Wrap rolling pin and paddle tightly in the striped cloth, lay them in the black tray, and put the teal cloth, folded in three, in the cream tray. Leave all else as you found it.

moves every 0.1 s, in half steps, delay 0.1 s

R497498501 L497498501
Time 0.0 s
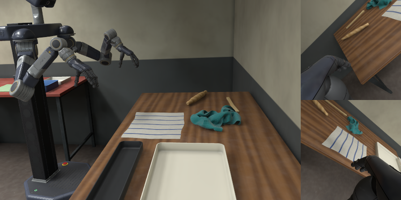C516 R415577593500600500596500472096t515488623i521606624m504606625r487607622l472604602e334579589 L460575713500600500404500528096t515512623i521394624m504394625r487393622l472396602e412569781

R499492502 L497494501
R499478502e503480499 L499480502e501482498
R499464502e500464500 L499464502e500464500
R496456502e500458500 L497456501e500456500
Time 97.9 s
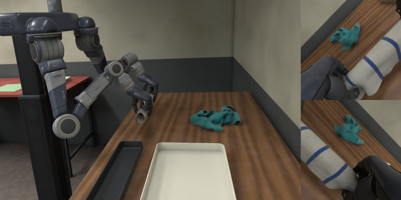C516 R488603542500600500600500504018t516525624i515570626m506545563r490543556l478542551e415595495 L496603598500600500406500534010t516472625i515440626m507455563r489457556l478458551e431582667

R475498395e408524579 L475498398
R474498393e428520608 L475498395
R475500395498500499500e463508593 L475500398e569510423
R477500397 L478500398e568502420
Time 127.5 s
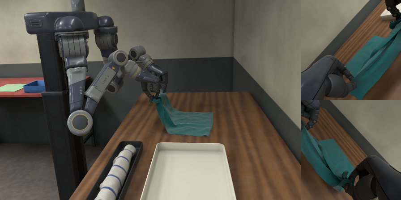C516 R499587546515599504596485522000t517539623i516555624m507545562r490543556l478542551e429592496 L510591601514599493415515551000t516456624i516440625m507455563r490457556l478458551e441594661

R457574508496490509500e444458428 L466564504505508510500e498438599
R451590506496488514500 L465572503507512512500e513428594
R448596507496486517500 L467574503507516512500e526430577
R452592507497484515500e489444436 L473570504507516512500e535440556
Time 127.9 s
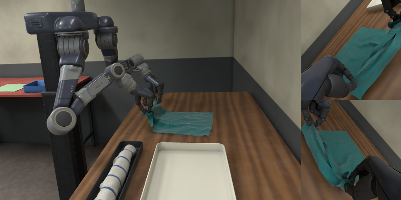C516 R489604548506600501595494530000t518539623i516555624m507545562r490543556l478542551e416585485 L503607602505600497419506558000t516456624i516440625m507455562r490457556l478458551e440580682

R471560505497490508500e507456452 L483544504506510506500e528464530
R487522501498496503500 L494514501
L500500500500500500500
hold
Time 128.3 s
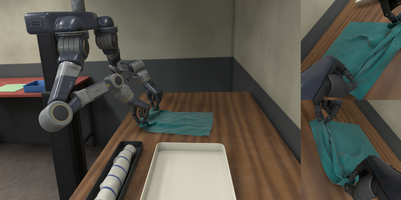C516 R484615548501600500593499536000t518539623i516555624m507545562r490543556l478542551e414577476 L500615603501600500422501563000t516456624i516440625m507455562r490457556l478458551e445572690

hold
hold
R501498498
L500500500
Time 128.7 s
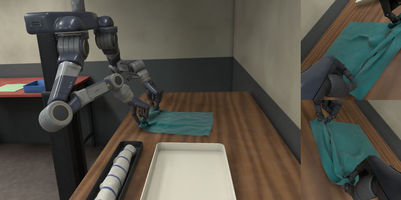C516 R484615548501600500593499536000t518539623i516555624m507545562r490543556l478542551e415577475 L500614603501600500422501563000t516456624i516440625m507455562r490457556l478458551e445572690

R498500499
R498500499
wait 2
Rt499512496i502489496m500500501r500500501 Lt501487494i503515494m500500501
Rt498505498i501496498m500500502r500500503l501498502 Lt500496497i502509497m500500503r500502502l501502502
Rt497496500i499504501m500500506r500496506l501498506 Lt499508500i500501500m500503507r500502507l501502506
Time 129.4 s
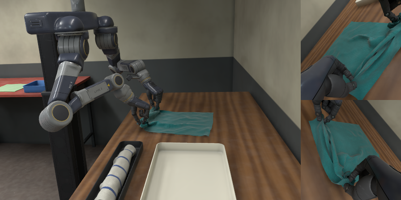C516 R484615548501600500593499536000t518539623i516555624m507545563r490543556l478542551e415577475 L500614603501600500422501563000t517456624i516440625m507455563r490457556l478458551e445572690

Rt497493501i499507502m499499510r500497508 Lt498512501i499497501m499502509r500501506l501502507
Rt497492501i498507502l500499504 Lt498512501r500501504
Ri499505501r500500504 Li499497500m500500505r500500502l500501504
Ri500501500m500500502r500500502l500500502 Lt500503500r500500502l500500502
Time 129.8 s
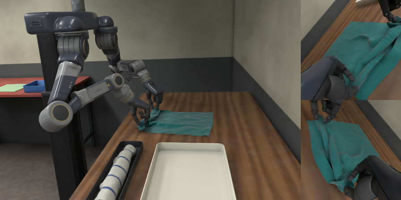C516 R484615548501600499593500536006t515532624i515562626m506544572r490540564l479540557e415577475 L500614603501600500422501563006t515468624i516438626m506457572r490460562l479461558e445572690

Rt501500500m500500502l500500502 Lm500499502r500500502l500500501
R504478498502502501500t501497500i500503500r500500501 L499478502500498500500t500503500i500496500r500500502
R515438491502508501500 L502436508499494502500r500500502
R533416486500512500500t500493500i500507500 L506416513501488503500t500506500i500493500
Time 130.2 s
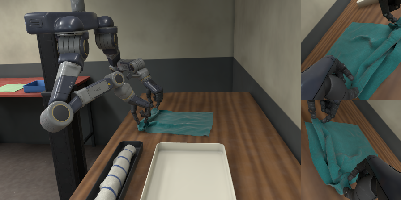C516 R485611547500600500594500534009t515530624i515564626m506544574r490540566l478539559e415578476 L500611603500600500421500562010t515471624i515436625m506456574r490460565l479461560e446572690

R554426480500516500500 L512426515502484501500r500500501
R568446475500518500500t500495500i500505500e579524532 L529446514500482500500t500504500
R586468470500518500500e584498510 L560468510500482500500
R597482468500518500500t500498500i499502500e579486499 L584484502500484500500t500502500i499498500
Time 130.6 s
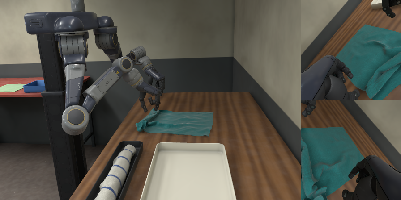C516 R499596543500600500597500523018t515524624i516570626m506544575r490540566l478539559e428585484 L506596606500600500414500551018t515476624i515430625m506456574r490460566l479461560e452574687

R596488469498516499500e572478496 L598490497500486500500
R592492472499512497500t500499500e564474494 L603494493501488498500t501502500i500498500
R590494472499512497500e557474494 L604494491501488498500t500501500
R587494473499512497500t500499500i500501500e553474496 L604496491501488498500t500502500
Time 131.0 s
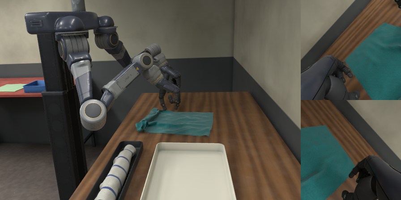C516 R520595536499600500599501512020t515522624i515571626m506544575r490540566l478539559e445580483 L528594605499600500409499542021t515477624i515429625m506456574r490460566l479461560e468573682

R585496476501510498500e550472499 L604498491499490497500t500501500
R572498480501508498500e540476500 L586498492499492497500
R536498488499504497500 L545498496
hold
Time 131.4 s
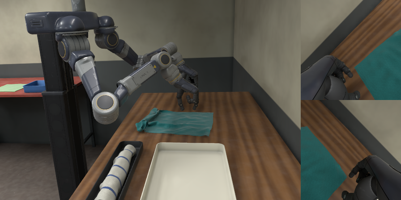C516 R538594532499600501600501505021t515522624i515572626m506544575r490540566l478539559e457574483 L549594603499600500407499536022t515478624i515428625m506456574r490460566l479461560e484567675

L496498502
hold
hold
hold
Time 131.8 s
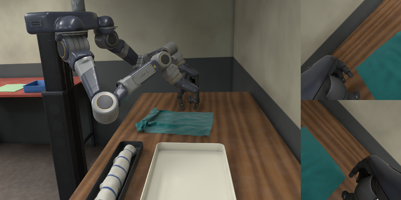C516 R537594532500600500600500505021t515522624i515572626m506544575r490540566l478539559e456574483 L549594604500600500407500536022t515478624i515428625m506456574r490460566l479461560e484568676

R500502500 L499502502
L499502502
hold
hold
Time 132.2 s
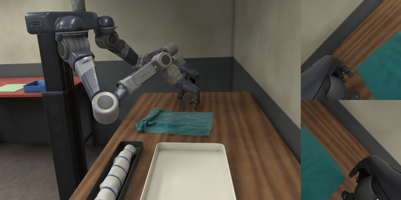C516 R538594532500600500600500505021t515522624i515572626m506544575r490540566l478539559e456574483 L549594604500600500407500536022t515478624i515428625m506456574r490460566l479461560e483568676

hold
R522526500500514500500 L533526483
R543554499500528500500 L567552467500498500500t500499500i500501500
R550568499500532500500 L577566462
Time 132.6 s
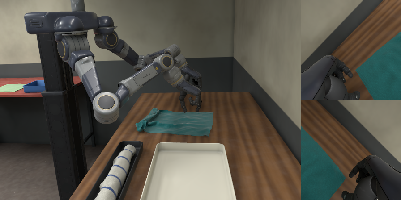C516 R541598532500600500600500497021t515522624i515572626m506544575r490540566l478539559e457575484 L554598601500600500407500536022t515478624i515428625m506456574r490460566l479461560e485568674

R546570499500528500500 L571570465500498500500e535498454
R526566500500518500500 L544566476e520504465
R509560501500510500500 L517560489e501514479
R500552500 L502554497
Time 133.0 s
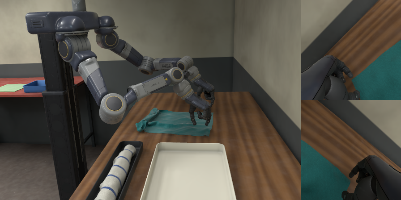C516 R550615532499600501598502479021t515522624i515572626m506544575r490540566l478539559e460579492 L568615595499600500406499534020t515478624i515429625m506456574r490460566l479461560e491569664

R497544501 L498544499
R497526501 L497526501
hold
hold
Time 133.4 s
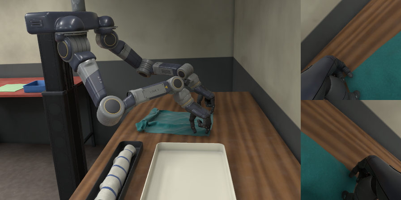C516 R550622532499600500598501479021t515522624i515572626m506544575r490540566l478539559e459581493 L568622595499600500406499534020t515478624i515429625m506456574r490460566l479461560e490572662

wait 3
L498496499
R497496501
L497496498
hold
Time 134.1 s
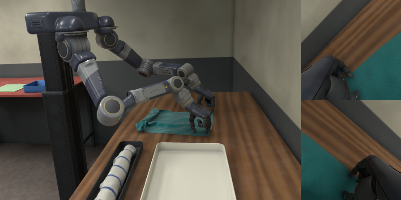C516 R549621532499600501598501479021t515522624i515572626m506544575r490540566l478539559e458581493 L568621595499600500406499534020t515478624i515429625m506456574r490460566l479461560e490572662

L497498501
R498498499
R498500499 L497500501
R498504499 L497504501
R497506501 L497506501
R497506501 L497508501
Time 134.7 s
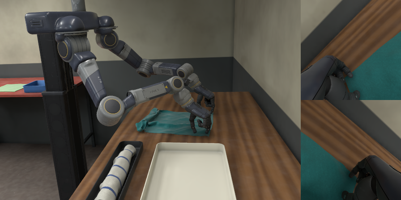C516 R550622532499600501598501479021t515522624i515572626m506544575r490540566l478539559e458581493 L567622595499600500406499534020t515478624i515429625m506456574r490460566l479461560e490572662

R497510501t500505500i500494500 L500506500t500495500i500505500
R500510500500500500500 L501508498
R503510499 L504508498
R504510498t500504500i500493499 L503510499t500496500i500505500
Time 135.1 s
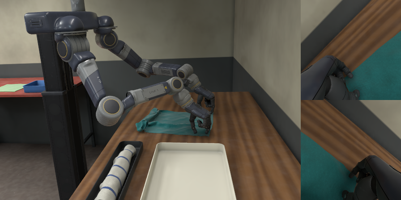C516 R550622532500600500598500479018t515524624i515570626m506544575r490540566l478539559e458581494 L568622595500600500406500534017t515475624i515431626m506456574r490460566l479461560e490572662

Rt500504500i500493499 L503510499t500496500i500505500
R501510498i500494500 L503510499t500495500i500505500
R504510498t500504500i500495500 L503510499t500495500i500505500
R506510499t500499500i500496500 L503508499t500495500i500505500
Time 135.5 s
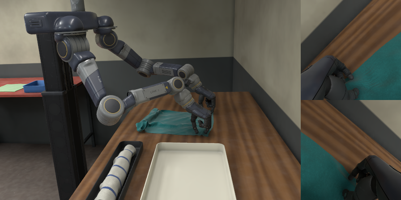C516 R551622531500600501598500479013t515526624i515563625m506544575r490540566l478539559e459580494 L569622594500600500406500534011t515471625i515436626m506456574r490460566l479461560e491572661

R506510499t500499500i500495500 L503508499t500495500i501506500
R504510498i501495500 L503510499t500495500i501506500
R504510498i501495500 L503510499t500495500i501506500
R504508498i501495500 L501510498t500494500i501506500
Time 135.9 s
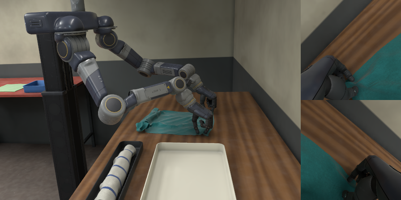C516 R552622531499600501598501479013t514523625i516557626m506544575r490540566l478539559e460580494 L570622594500600500406500534003t515467625i516441626m506456574r490460566l479461560e492571661

R504508498i500495500 L501508498t500493499i501507499
R504510498i500495500 L501510498t500493499i501507499
R503510499i501495499 L501510498i501507498
Rt501505499i500498499 L501508498t501497499
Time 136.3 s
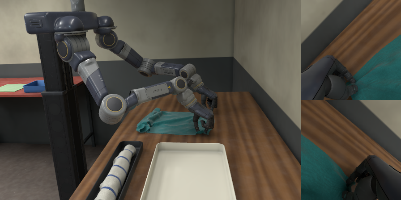C516 R553622531499600501598501479011t514522625i517552626m506544575r490540566l478539559e461579494 L571622594500600500406500534000t515464625i516446626m506456574r490460566l479461560e492571660

R501508498t501512498i501493498m500500498r500500499 Lt501493498
Rt502520496i502487495m500500497r500500497l501500497 Lt502486495i502511496m500500498r500500498l500500498
R500508500t502522495i503485493 Lt503479493i503516493m500500497r500500497l501500497
Rt502517496m500500497r500500497 Lt503478492i503518492m500500497
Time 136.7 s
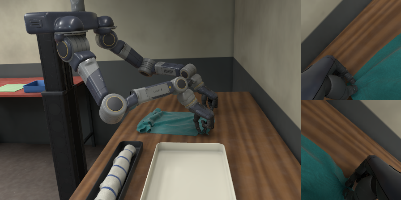C516 R553622531499600501598501479000t515530623i518544623m506544573r490540565l478539559e461579494 L571622593499600500406499534000t514463625i517448625m506456574r490460566l479461559e493571659

Rt502515496i502489494m500500497r500500497l501501498 L497508501m500500497r500500497l501499497
Ri502488494m500500497r500500497l501501498 Lm500500497r500500497
Rt502515495m500500497r500500497l500500498 Lm500500497l500500498
Rm500500497r500500497l500500498 Lm500500497r500500497l500500498
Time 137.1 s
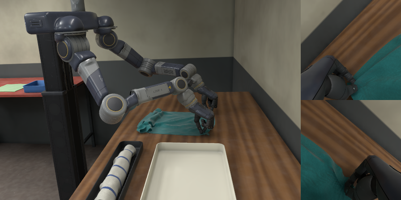C516 R553622531499600501598501479000t514534623i518542623m506544569r490540561l479540555e461579494 L571622593500600500406499534000t515463625i517449626m506456570r490460562l479460555e493571660

Rt503516496m500500497l500500498 Lm500500497l500500498
Rm500500497r500501497l500501498 Lm500500497r500499497l500499498
R498498499 Lm500500497l500499498
R493484500t503510496i501495497m501500500r500501500l501500500 Lm500500497r500499498
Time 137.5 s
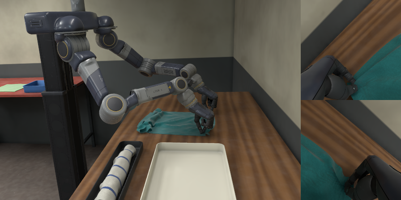C516 R553622531499600501598501479000t514534624i519542623m506544565r490540558l479541552e461579494 L571622593500600500406500534000t515463625i517449626m506456566r490459558l479460553e493571660

R486466503t502499499i498512502m500499505r500498503l501499504 Ll500499498
R485462505t502488500i498525503m500499508r500499505l500499504 Lm500499498r499499499
R488470504t501486501i496527502m500499507l500499506
R493484503m500501505r500500503 Lr499499499
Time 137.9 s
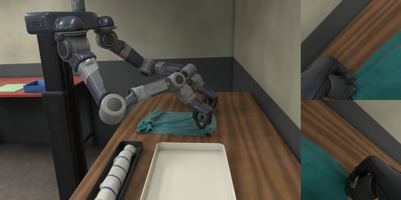C516 R551616531500600501598501479000t515533623i518552624m506543569r491539560l479540555e461579493 L571622593499600500406499534000t515463625i517449626m506456563r490459557l478458551e493571660

R497494501m500500502l500499503 Lr500498499
Rm500501501r500500502
Rl500500501
Rr499500502
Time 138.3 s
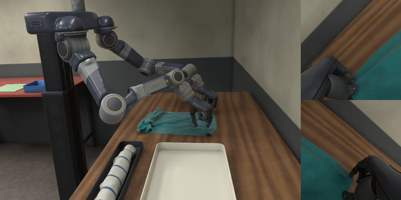C516 R551614532499600500598501479021t515521624i515572625m506543574r491539564l479539559e461579493 L572622593500600500406499534000t515463625i517449626m506455563r490457556l478458551e493571660

hold
Rr500501501
Rr500501501
hold
R500502500
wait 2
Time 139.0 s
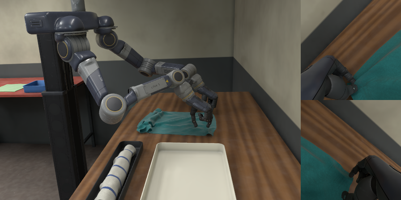C516 R551614532499600500598501479022t515521624i515572625m506544574r490540566l479539560e461579493 L571622593500600500406500534000t515463625i517449626m506455563r490457556l478458551e493571660

R504508498
R507518493
R506530494
R501536498
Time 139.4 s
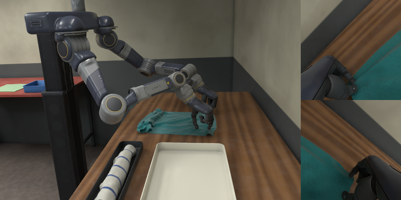C516 R552618531499600500598501479022t515521624i515572625m506544574r490540566l479539560e461579494 L571622593500600500406500534000t515463625i517449626m506455563r490457556l478458551e493571660

R497524501
R498506499498500499500
hold
hold
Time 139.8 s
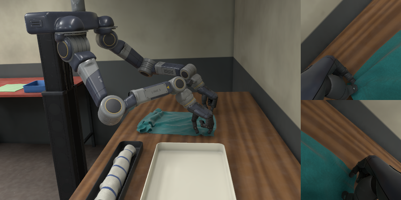C516 R552621531500600500598500479022t515521624i515572625m506544574r490540566l479539560e460581494 L571622593500600500406500534000t515463625i517449626m506455563r490457556l478458551e493571660

R499500502
R499504502
R498506499
R498508499
R498510499t500504500i500496500
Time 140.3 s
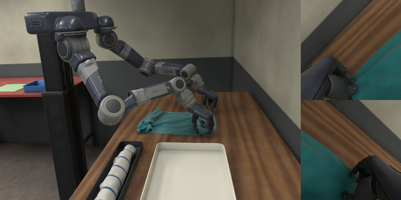C516 R552622531500600500598500479022t515521624i515572625m506544574r490540566l479539560e460581494 L571622593500600500406500534000t515463625i517449626m506455563r490457556l478458551e493571660

R500510500
R503508499i500495500
R504508498t500504500i500495500
R504510498t501504500i500495500
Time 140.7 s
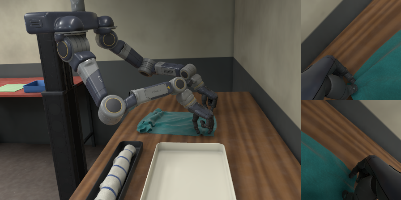C516 R553622531500600500598500479018t515523624i515569625m507544574r490540566l479539560e460580495 L571622593500600500406500534000t515462625i517448626m506455563r490457556l478458551e493571660

R503510499t500504500i500495500
R503510499t500505500i500495500
R504510498i500494500
R504510498t501505500i501494500
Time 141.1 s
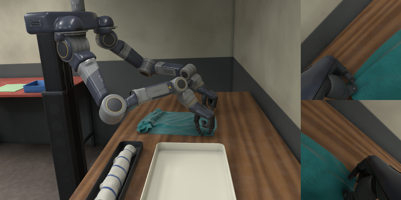C516 R554622530500600500598500479013t514526624i515563626m507544574r490540566l479539560e461580495 L571622593500600500406500534000t515462625i517448626m506455563r490457556l478458551e493571660

R504510498t501505500i501494500
R504510498t501505500i501494500
R503510499t500505500i500494500
R503510499t500506500i501494500
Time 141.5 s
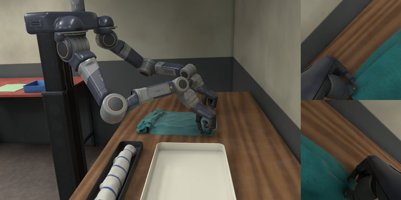C516 R555622530500600500598500479007t515529625i516558626m507544574r490540566l479539560e462579495 L571622593500600500406500534000t515462625i517448626m506455563r490457556l478458551e493571660

R503510499t500506500i501493499
R503510499t500507500i501493499
R503510499t501502499i501494498
R501510498t501505499i500498500
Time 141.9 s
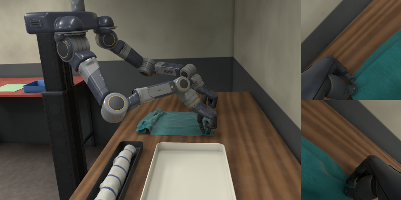C516 R556622530500600500598500479001t514531626i517552626m506544574r490540566l479539560e463579495 L571622593500600500406500534000t515462625i517448626m506455563r490457556l478458551e493571660

Rt502514496i502492497m500500499r500500499l500500499
Rt502522494i502486494m500500497r500500497l501500497
Rt503524493i503482492
Rm500500497r500500497
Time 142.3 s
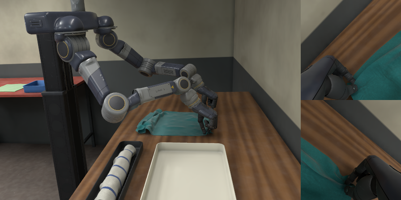C516 R557622530500600500598500479000t514536624i522548625m507544572r490540564l479539557e463579495 L571622593500600500406500534000t515462625i517448626m506455563r490457556l478458551e493571660

Rm500500497r500500497l501500497
Rm500500497
Rm500500497r500500497
Rm500500497r500500497l500500498
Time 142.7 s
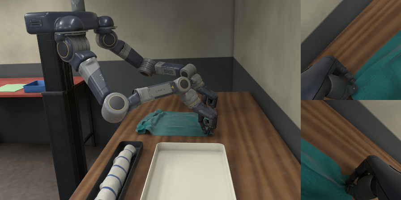C516 R557622530500600500598500479000t512536624i518549625m507544568r490540561l479539555e463579495 L571622593500600500406500534000t515462625i517448626m506455563r490457556l478458551e493571660

Rm500500497l500500498
R495506497m500500497r500501498 L497504501
R489484498m500500497r500501498l500501498 L490484501
R483460501m500501498 L483458504
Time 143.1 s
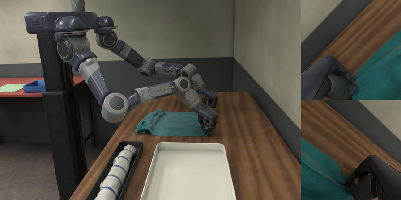C516 R556622530499600500598500479000t511537624i518549625m507544565r490540558l479539553e463579495 L571622593499600500406499534000t515462625i517449626m506455563r490457556l478458551e493571660

R481444504m500501498r499501499 L481442504
R481444504l500501499 L481442504
R487464501r499502499 L487464501
hold
